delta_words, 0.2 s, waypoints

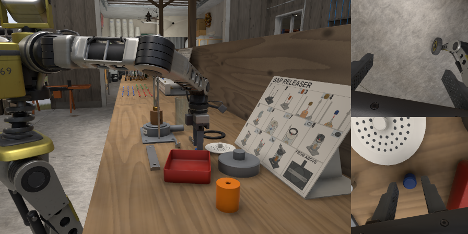R 78 310 876, 0 100 0, 18 0 -98, 37. L -789 90 1381, 0 100 0, 70 0 -71, 110. Base. Camera 342, 0 23 97, 100 1 0

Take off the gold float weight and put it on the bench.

R left 2 up 47 away 3 tipaway 0 L right 0 B500500500
